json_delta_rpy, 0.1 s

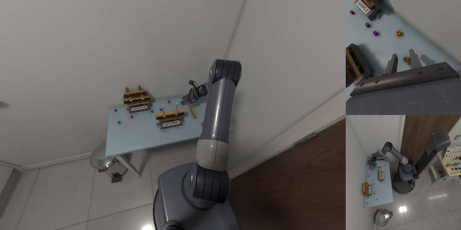R 625 -97 51, 36 61 -70, 86 -51 1, 34. Base. Head -14 53. Camera 14 134 720, 59 -15 -79, -25 -97 0

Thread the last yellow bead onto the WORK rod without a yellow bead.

{"arm": {"position": {"x": 0.0, "y": 0.0, "z": -10.0}}}
